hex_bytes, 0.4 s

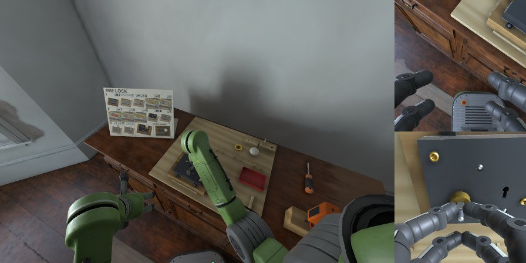R 24 638 385, 12 96 25, -88 -1 47, 4, tips 19 -9 146, 18 11 146, -18 7 146, -18 -5 147. L -202 543 178, -5 91 42, 99 0 12, 58, tips 18 37 147, 18 -37 147, -18 -37 147, -18 37 147. Base. Camera 1694, 0 73 68, 100 0 0

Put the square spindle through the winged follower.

7F17F280A800800800FFF8008008008008008008008008008008008008008008008008008008A1800800800800800800800800800800800800800800800
